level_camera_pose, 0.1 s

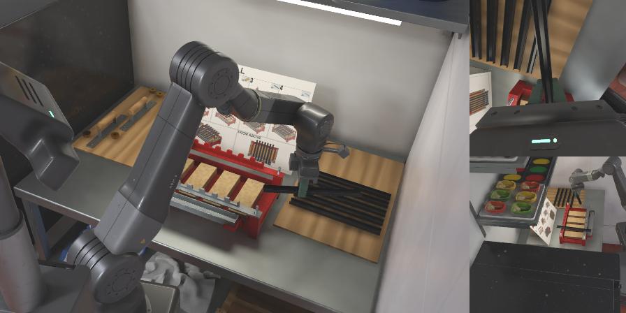R 235 858 941, 1 100 1, -2 1 -100, 19. Base. Camera 982, 4 62 78, 100 -6 0
R559714485501600501498501400019 B500500500

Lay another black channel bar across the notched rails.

R547711489501600502514502401000
